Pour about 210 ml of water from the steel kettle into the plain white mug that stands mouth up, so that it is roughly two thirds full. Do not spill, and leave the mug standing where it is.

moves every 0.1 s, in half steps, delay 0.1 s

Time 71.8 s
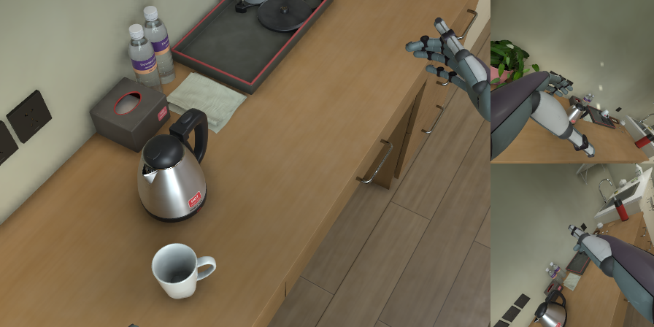C553 R555664410407526524523495597000t568613586i523602628m505618638r485625631l463615612e678620341 L474660301533526590592510463114t515524637i521391641m504391641r487390636l472389618e554605224

Rr501480493l503478491
Rt502497502r501490496
Rr500495497l500496496
R496498502
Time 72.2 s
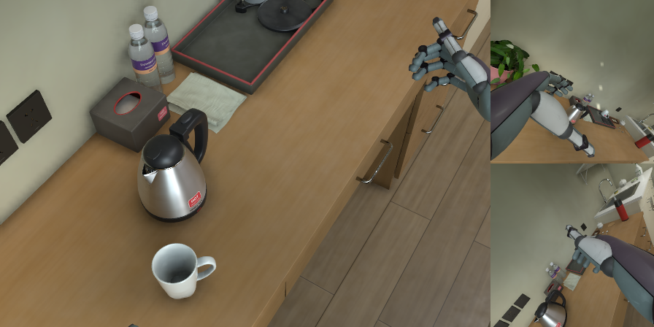C553 R555663410407527524523495597000t572609588i522580619m505584627r487580623l469571605e678620341 L474660301533526590592510463114t515524637i521391641m504391641r487390636l472389618e554605224

R488496506499498498500r500499499
R471490514498496496500
R452482524497494495500
R430476535496492493500 L502498499
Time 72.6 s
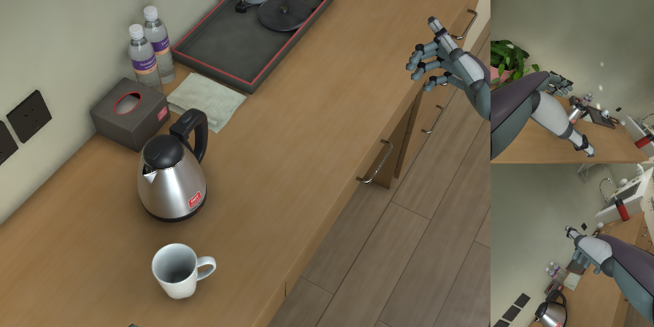C553 R553663411407527523522495597000t572608589i522580619m505584627r487578620l469568602e676619342 L474660301533526590592510463114t515524637i521391641m504391641r487390636l472389618e554605224

R408472544497488490500
R391472551497486490500
R379474552495484491500
R372482553494482492500
